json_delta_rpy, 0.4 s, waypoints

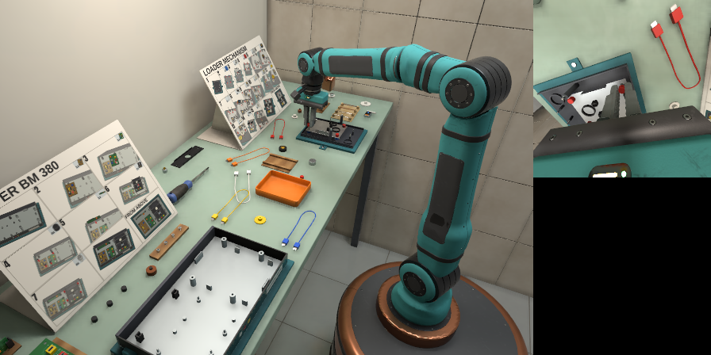R 644 -9 906, 0 0 -100, 93 37 0, 11. Base. Camera -303 898 1613, 64 -49 -59, -60 -80 0

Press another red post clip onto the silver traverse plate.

{"arm": {"position": {"x": 0.1, "y": 0.6, "z": -5.5}, "rotation": {"roll": 0.0, "pitch": 0.0, "yaw": -0.3}, "grip": 0.00}, "base": {"forward": 0.4, "left": -0.2, "turn_left": 0.0}}
